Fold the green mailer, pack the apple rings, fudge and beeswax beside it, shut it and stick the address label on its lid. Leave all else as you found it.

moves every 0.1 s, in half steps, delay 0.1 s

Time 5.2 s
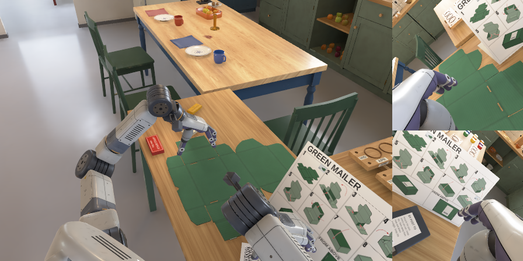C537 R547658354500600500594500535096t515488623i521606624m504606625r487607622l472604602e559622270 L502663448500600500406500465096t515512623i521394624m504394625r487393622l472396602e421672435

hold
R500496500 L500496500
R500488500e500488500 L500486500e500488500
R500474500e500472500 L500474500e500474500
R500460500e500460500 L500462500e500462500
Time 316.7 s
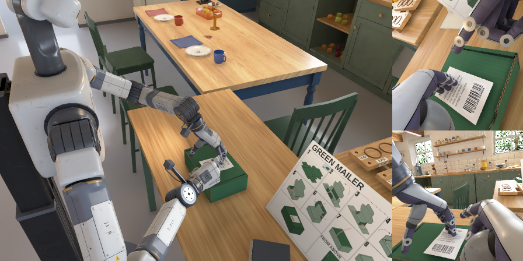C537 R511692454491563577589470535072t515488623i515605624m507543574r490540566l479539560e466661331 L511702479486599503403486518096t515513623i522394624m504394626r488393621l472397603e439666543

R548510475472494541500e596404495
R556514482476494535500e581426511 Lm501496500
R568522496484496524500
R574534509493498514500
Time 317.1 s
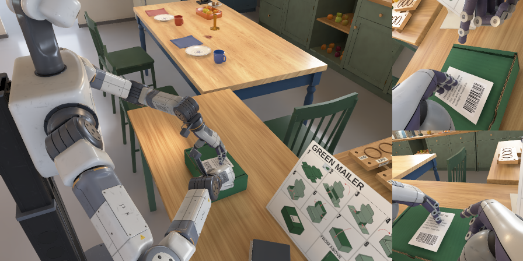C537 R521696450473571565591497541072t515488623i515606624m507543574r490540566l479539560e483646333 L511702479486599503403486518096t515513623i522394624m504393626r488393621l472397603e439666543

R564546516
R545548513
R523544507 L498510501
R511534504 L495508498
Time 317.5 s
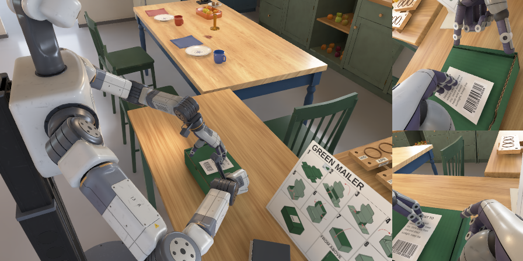C537 R530705452471570565591500541072t515488623i515606624m507543574r490540566l479539560e489647339 L511702479486599503403485518096t515513623i522394624m504393625r488393621l472397603e439666543

R503520501 L483508492
L470510487
Rt497502501 L465510485m502501500e491504504
R500510500498500501500t496503501i497500500 L463510486m502505500
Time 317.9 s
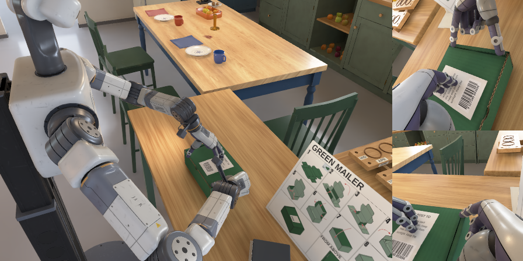C537 R530706453471570565591499541073t518486623i517605624m507543574r490540566l479539560e489648340 L506702477485599503403485518096t515513623i522394624m503385624r488393621l472397603e437667543

Rt495503501 L463510486m502508501
Rt494503501 L462508484m501509502
Rt494504501i496501499 L462508484m501508502
Rt493504501 L468508481m501508502
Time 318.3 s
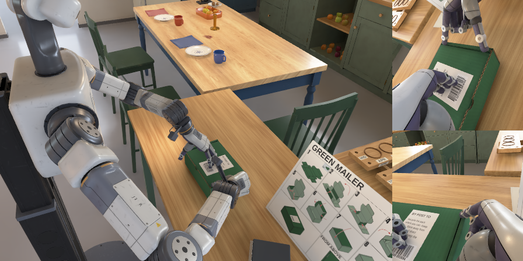C537 R530706453471570565591500542073t518486622i517605624m507543574r490540566l479539560e489648340 L499702474485599503403485518096t515513622i522394624m505391624r488393621l472397603e435668544

Rt493505501i496501499 L483508475
L499508472m500506502
R499512498 L516508478
Rt494506501 L528506490
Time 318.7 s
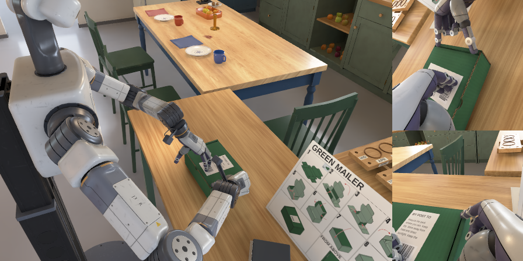C537 R530706453471570565591500542073t516486622i515605624m507543574r490540566l479539560e489648340 L498702470485599503403484518096t515513623i522394624m503400626r488393621l472397603e437669540

L534506503m502497500
Rt493507501 L538506512m501493499
L540506517m500490499
Rt493507502 L538506518m500490499
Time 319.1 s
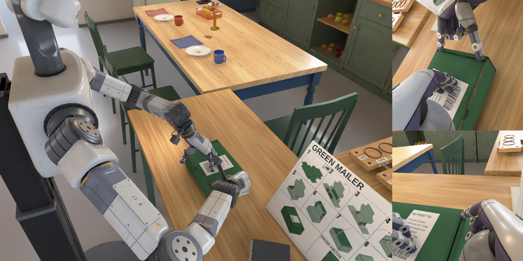C537 R530705453470570565591500542073t516486622i515605624m507543574r490540566l479539560e489648340 L505702471484599503403484519096t515513623i522394624m505401626r488393621l472397603e440668539

Ri498501499 L538506518m499490499
Rt493508502 L539506520m499490499
L539506520m498490499
L539506520
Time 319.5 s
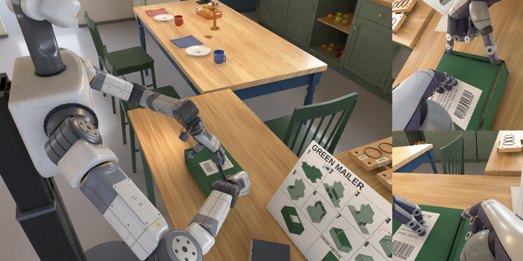C537 R530706453470570565591500541072t516487623i515605624m507543574r490540566l479539560e489648340 L512702474484599503403484519096t515513623i522394624m505394625r488393621l472397603e442666539

L539506520
Rt492508502i498502499 L536508517
L523508512m498496500
Lm498497500
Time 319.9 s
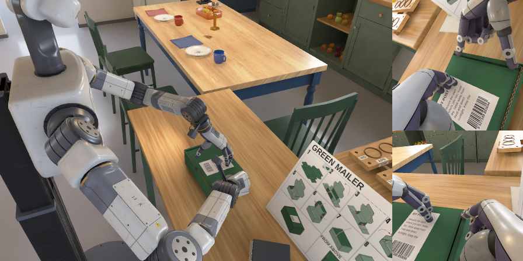C537 R530705453471570565591500541072t516487623i515606624m507543574r490540566l479539560e489648340 L518702476484599503403484519096t515513623i522394624m504391625r488393621l472397603e444664538

hold
Lm499499500
Rt492508501 L503508503m499499501
Lm499500501
Lm499501501
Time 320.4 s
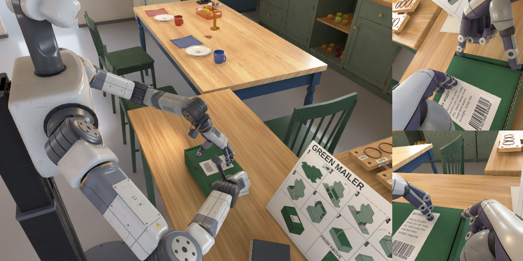C537 R530705453470570565591500541072t516487623i515606624m507543574r490540566l479539560e489648340 L518702476485599503403484519096t515513622i522394624m504391625r488393621l472397603e444664538

hold
Ri499501500 Lm499502500
hold
Rt491509502 Lm499503500
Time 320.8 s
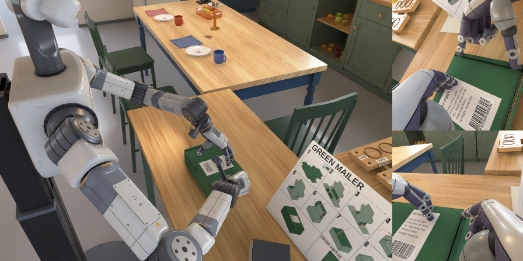C537 R530705453470570565591500541073t516487623i515607623m507543574r490540566l479539560e489648340 L518702476485599503403484519096t515513622i522394624m504391625r488393621l472397603e444664538

Lm499503501
hold
Ri499499500 Lm500504501
Rt491509501
Lm500505501
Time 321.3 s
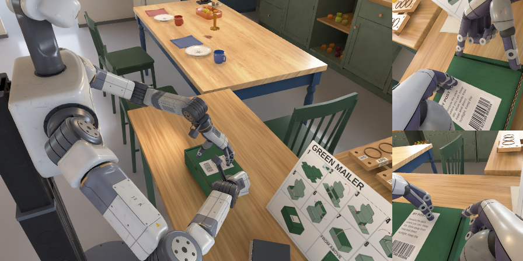C537 R530705453470570565591500541073t516487623i515607623m507543574r490540566l479539560e489648340 L518702477485599503403484519096t515513622i522394624m504392625r488393621l472397603e444664538

hold
Ri498498501 Lm499505501
Rt490510502
R502508499 L502502504
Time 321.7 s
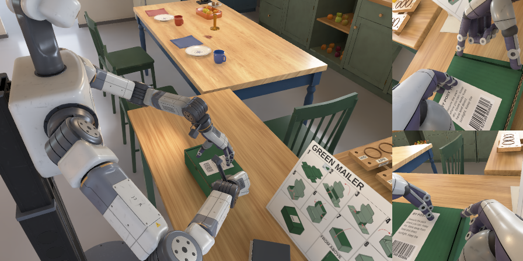C537 R530705453470570565591501541073t516487623i515607623m507543574r490540566l479539560e489648340 L518702477485599503403484519096t515513622i522394624m504393625r488393621l472397603e444664538

R502480499 L502476504m500505502e511484506
R503444497i499498500 L500444504e517472510
R503412481t496504500 L491416515m501499500e514464522
R498402461t506495499i501501500 L473412529m501497499
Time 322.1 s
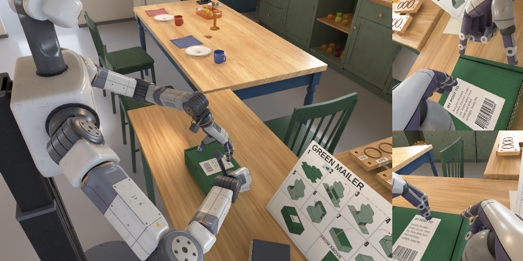C537 R531696451470570564591501541062t506497624i514604624m507543574r490540566l479539560e489643337 L517692478483599503403483519096t515513622i522394624m504397627r488393621l472397603e446660541

R500402439t508492499 L455420552m500496499
R499414428t507493499 L444434566
R502432429 L441444574
R501448443 L441448574
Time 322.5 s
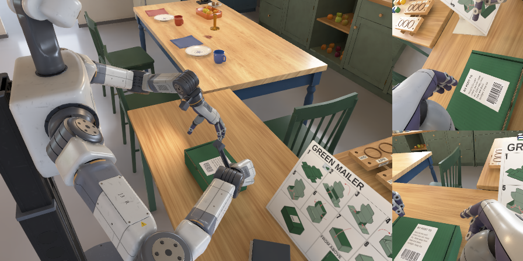C537 R531678438471571565591500541071t515488623i515606624m507543574r490540566l479539560e483629326 L507678490484599503403483518096t515513623i522394624m504394626r488393621l472397603e440655552

R501470467 L449456564
L459466551
L478482529
L493494509
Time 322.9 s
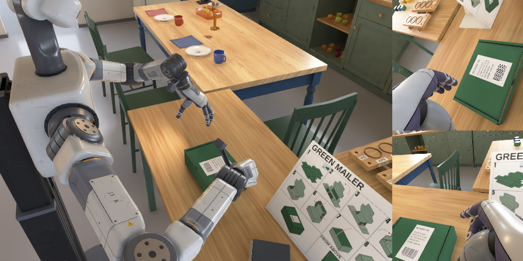C537 R531674434471571565591500541071t515488623i515606624m507543574r490540566l479539560e480625323 L499670501484599503403483519096t515513623i522394624m504393626r488393621l472397603e432652561

L500500500
hold
hold
hold
hold
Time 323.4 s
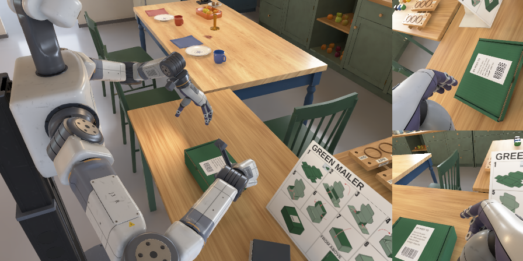C537 R531674433471570565591500541071t515488623i515606624m507543574r490540566l479539560e480625323 L498670501483599503403483519096t515513623i522394624m504393626r488393621l472397603e432651561

R498502501 L500502500
L500502500
R497500499
hold
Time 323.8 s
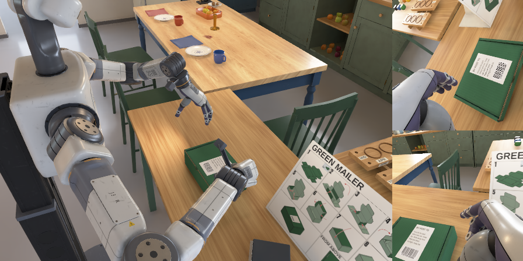C537 R531675434471570565591500541071t515488623i515606624m507543574r490540566l479539560e480625323 L499670501483598503403483519096t515513623i522394624m504393626r488393621l472397603e432652561

hold
hold
hold
hold
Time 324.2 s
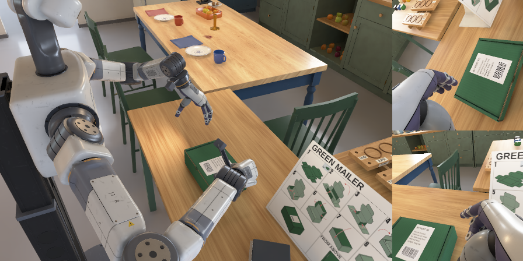C537 R531675433471570565591500541071t515488623i515606624m507543574r490540566l479539560e480625323 L499670501483598503403483519096t515513623i522394624m504393626r488393621l472397603e432652561

hold
hold
hold
hold
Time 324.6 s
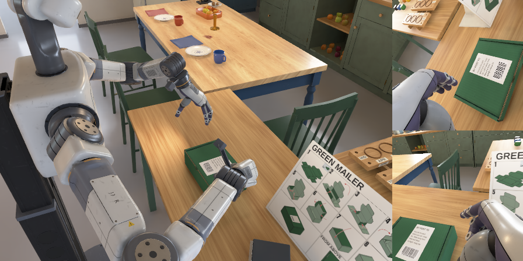C537 R531675433471570565591500541071t515488623i515606624m507543574r490540566l479539560e480625323 L498670501483598503403483519096t515513623i522394624m504393626r488393621l472397603e432652561

hold
hold
hold
hold
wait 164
done
